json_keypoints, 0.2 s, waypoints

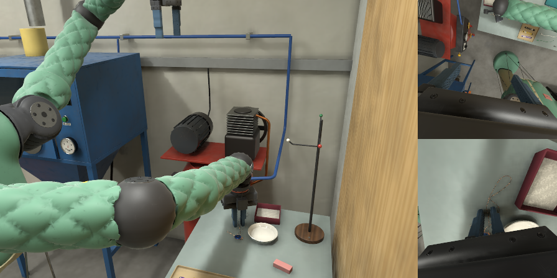R 624 475 812, 0 0 -100, 87 49 0, 15. L 405 499 1415, 0 0 -100, 0 -100 0, 110. Camera 821 -388 1461, -30 88 -37, 95 31 -3
{"right": {"points": [624.1, 474.9, 932.0, 609.0, 466.2, 812.0, 639.6, 483.2, 812.0]}, "left": {"points": [404.8, 499.4, 1535.4, 404.8, 434.3, 1415.4, 404.6, 564.3, 1415.3]}}

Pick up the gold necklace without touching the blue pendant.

{"right": {"points": [623.3, 474.8, 930.0, 615.1, 469.7, 809.9, 632.6, 479.4, 810.0]}, "left": {"points": [404.8, 498.9, 1535.5, 404.9, 433.9, 1415.5, 404.8, 563.9, 1415.5]}}
